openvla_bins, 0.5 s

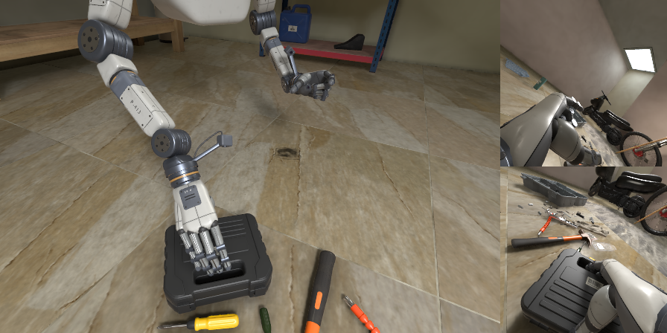R -65 154 545, 26 78 56, 25 51 -82, 96, tips 15 -25 117, 21 114 120, 4 112 123, -13 112 119, -28 108 100. L 160 -207 676, -36 49 -79, -89 6 45, 57, tips 15 2 124, 15 -95 125, 6 -44 75, -10 -40 66, -21 -39 60. Camera 490, 2 -82 -57

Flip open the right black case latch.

130 112 150 128 117 120 255 128 147 132 128 115 131 128 123 128 129 129 128 128 129 127 152 168 154 179 128 112 146 128 129 128 128 128 128 128 128 128 127 128 128 129 128 127
